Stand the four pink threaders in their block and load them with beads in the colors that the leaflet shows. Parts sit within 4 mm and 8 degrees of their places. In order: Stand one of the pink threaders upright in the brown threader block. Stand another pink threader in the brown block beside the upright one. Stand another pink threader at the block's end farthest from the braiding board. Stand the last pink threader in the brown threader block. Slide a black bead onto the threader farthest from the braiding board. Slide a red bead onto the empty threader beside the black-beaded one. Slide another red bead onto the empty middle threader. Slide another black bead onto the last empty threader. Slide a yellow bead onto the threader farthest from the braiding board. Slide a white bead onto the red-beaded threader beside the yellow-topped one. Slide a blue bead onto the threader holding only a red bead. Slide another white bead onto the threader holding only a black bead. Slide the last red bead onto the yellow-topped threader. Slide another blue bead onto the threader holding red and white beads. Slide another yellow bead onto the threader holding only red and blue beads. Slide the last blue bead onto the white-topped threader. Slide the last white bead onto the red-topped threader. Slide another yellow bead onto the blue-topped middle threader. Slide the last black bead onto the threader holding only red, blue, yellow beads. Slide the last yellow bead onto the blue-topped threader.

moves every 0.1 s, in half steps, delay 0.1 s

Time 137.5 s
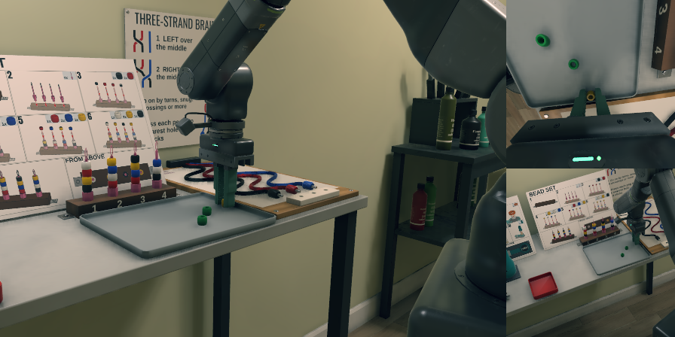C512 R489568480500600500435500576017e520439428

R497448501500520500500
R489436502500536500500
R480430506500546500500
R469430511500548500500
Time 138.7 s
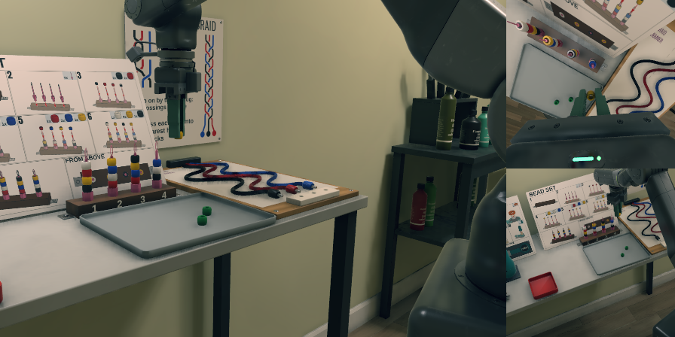C512 R462537490501600500523500597017e517439424

R453500518501530503500
R469506511501516503500
R487506506
R497504501
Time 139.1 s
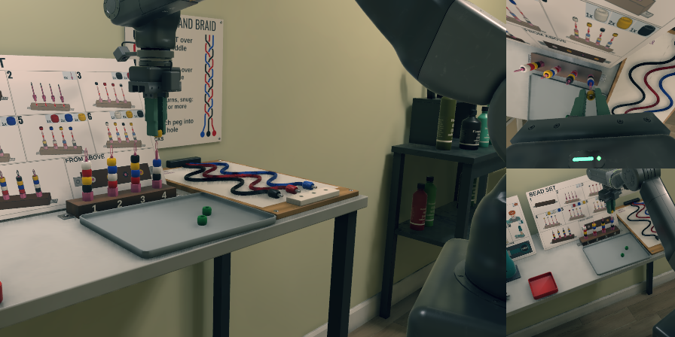C512 R453537494500600500541500591017e510447428

hold
hold
hold
R501508498
R501518498
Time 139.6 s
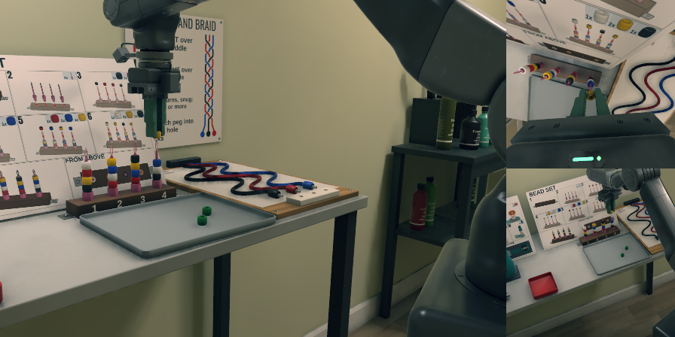C512 R453538494500600500541500591017e510448428

R501528498
R501530498
R501530498
R501528498500500500510
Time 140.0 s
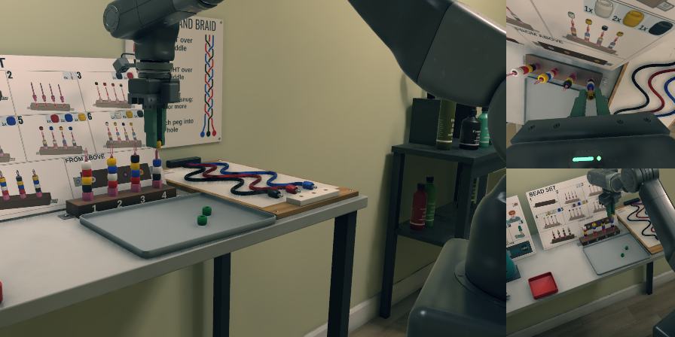C512 R453544494500600500541500591017e509450429

R501520498500500500509
R501510498
hold
hold
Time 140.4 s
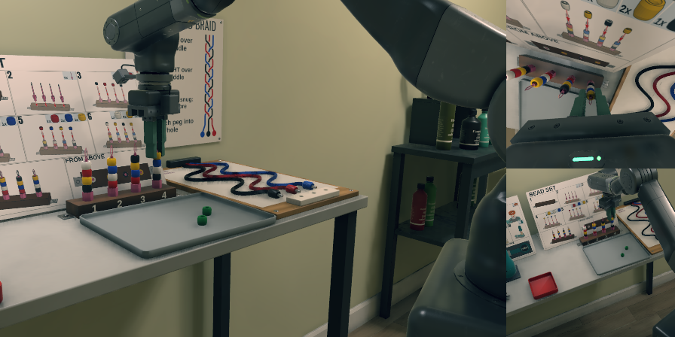C512 R453549494500600500541500591026e508452430

hold
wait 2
R502482497500502500500
R502462497500504500500
R504438490502512501500
